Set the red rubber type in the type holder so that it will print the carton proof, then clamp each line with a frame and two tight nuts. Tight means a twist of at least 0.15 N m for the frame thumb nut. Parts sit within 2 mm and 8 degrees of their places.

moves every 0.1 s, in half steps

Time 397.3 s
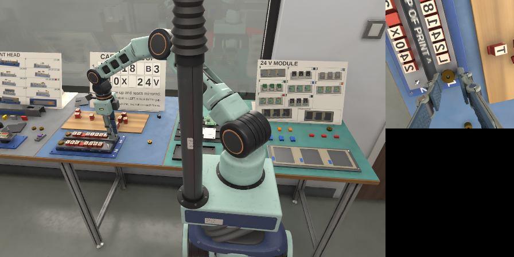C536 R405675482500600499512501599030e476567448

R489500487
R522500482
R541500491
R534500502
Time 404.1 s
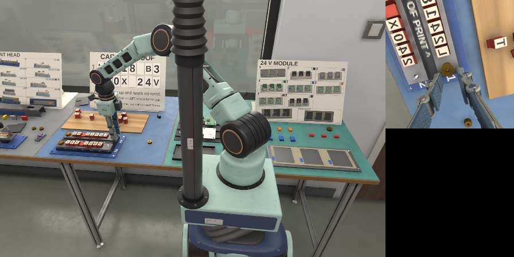C536 R409675482500600500512500599029e480563448

R458502511
R466500500
R487500486
R520500484
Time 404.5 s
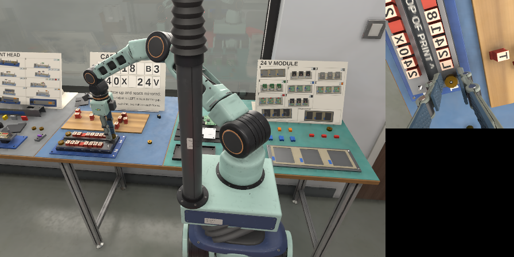C536 R404675481500600500512500599029e476567448

R541500491
R536500502
R513498514
R480500518
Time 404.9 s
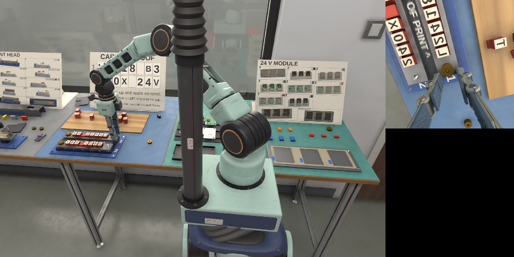C536 R409675482500600501512500599029e479563448

R459502509
R466500498
R487500486
R520500484
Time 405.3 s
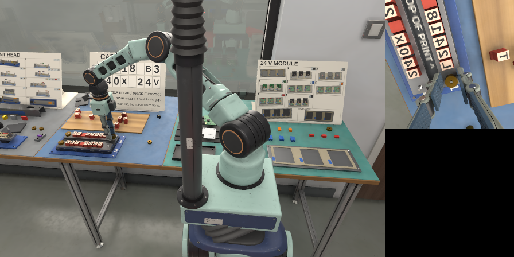C536 R404675482500600500512500599029e476567447

R541500491
R536500502
R512500516
R480500518
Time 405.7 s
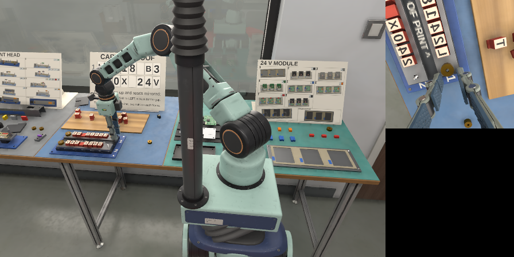C536 R409675482500600500512500599029e479563448

R458502511
R464500500
R487500486
R520500482
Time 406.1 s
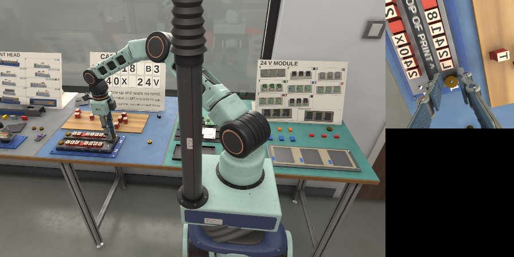C536 R403675482500600500512500599029e475567447

R541500491
R536500502
R512500516
R478500518
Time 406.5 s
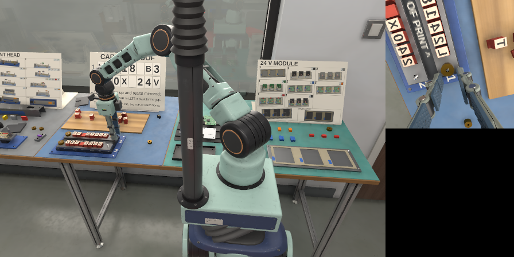C536 R409675482500600500512500599029e479563448

R458500511
R464500500
R487500486
R520500482
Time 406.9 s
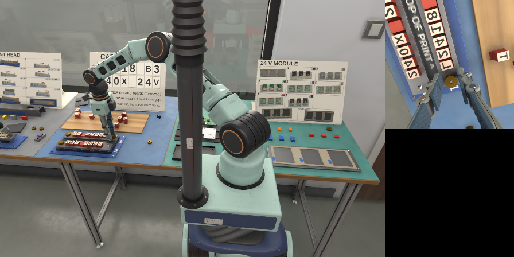C536 R404675481500600500512500599029e475567447

R541498491
R536500502
R512500516
R478500518
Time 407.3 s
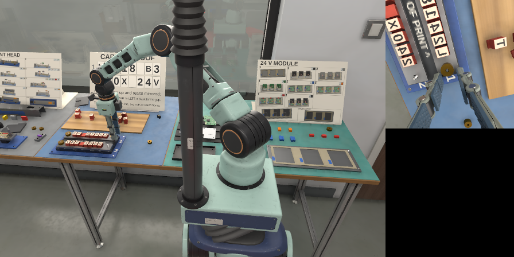C536 R409675482500600500512500599029e479563448

R460500511500494500500
R479502506502458500500
R504502500502420500500
R518502502502402498500
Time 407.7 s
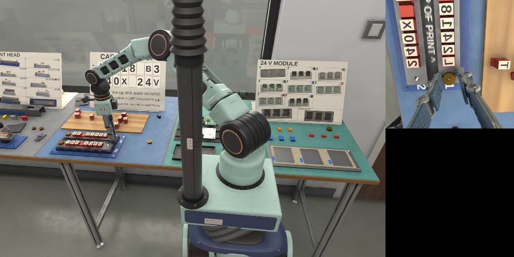C536 R405675482500600500490500600029e478567450

R514502504500406500500
R504502500500440500500
hold
R500500500500496500500
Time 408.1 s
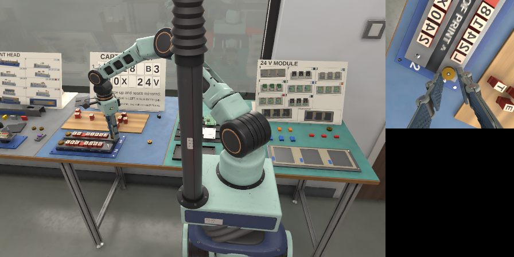C536 R407676483500600500440500580029e481567452

hold
hold
R498500498500522500486
R500500498500542500500
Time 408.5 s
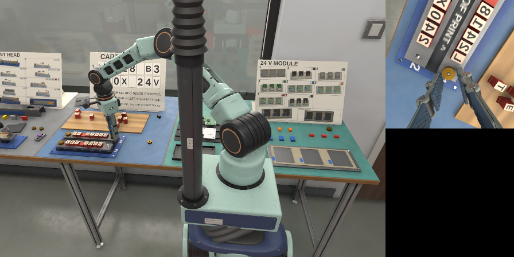C536 R407676483500600500444500583027e481567452

R500498498500548500500
R500498498500546500500
R498498498500548500500
R498498498500546500500
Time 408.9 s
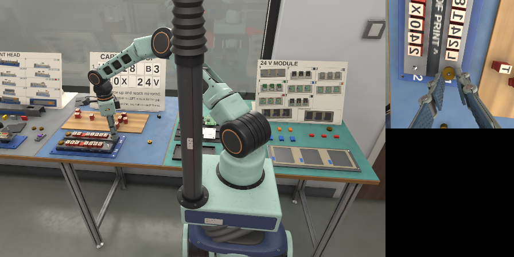C536 R408676482500600500477500597023e479566450

R498498500500534500490
R500500500500492500500
hold
hold
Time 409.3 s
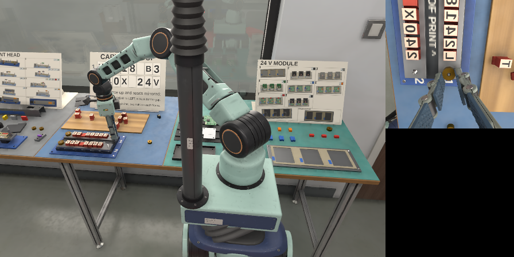C536 R408676482501600500482500598022e479566449

hold
hold
R500500500500514500500
R500498500500530502500
R500498498500540502500
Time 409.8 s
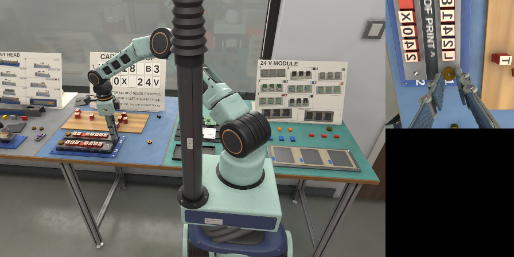C536 R408676482500600500489500599022e479565449

R500498498500540500500
R500498500500526500500
hold
hold
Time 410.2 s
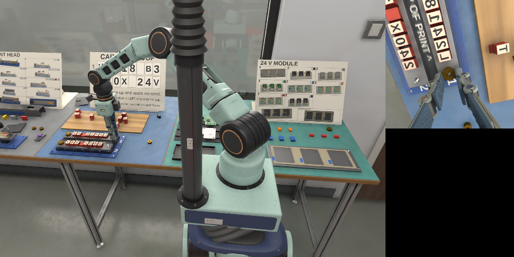C536 R408676482500600500510500600023e478564448

R500498500500502500510
R500498500500502500508
hold
hold
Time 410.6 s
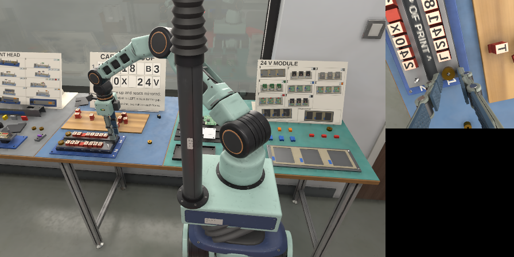C536 R408675482500600500510500599031e478564448

R500498500
R500480500
R502456500
R504426498
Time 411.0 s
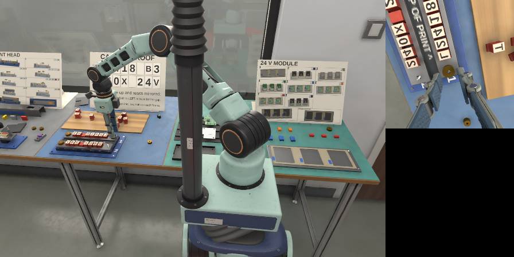C536 R408672482500600500511500599031e479562447

R512406499500502500504
R536412502500508500500
R566438506500512500500
R596470507500516498500
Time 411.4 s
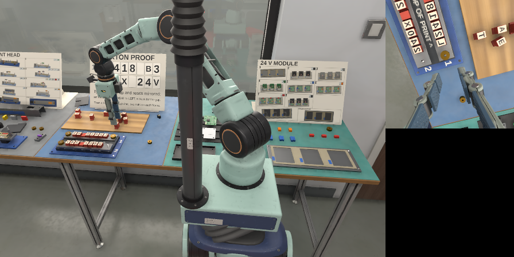C536 R415653482499600500516500599035e488550443

R616490508498520498500
R622500508498522500500
R626500511498524500500
R626500509498524498500
